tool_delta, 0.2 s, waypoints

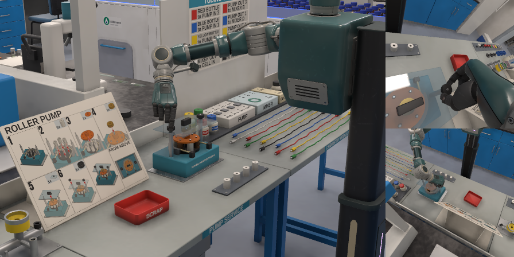R -72 605 1726, 0 100 0, 11 0 -99, 11, tips 18 29 124, 15 63 125, 7 45 63, -10 43 56, -22 42 51. Base. Camera 768, 0 33 94, 100 0 0

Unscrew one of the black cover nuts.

R500501499501501445489t499509498i501492498m500500500r500500500l501499500 B500500500
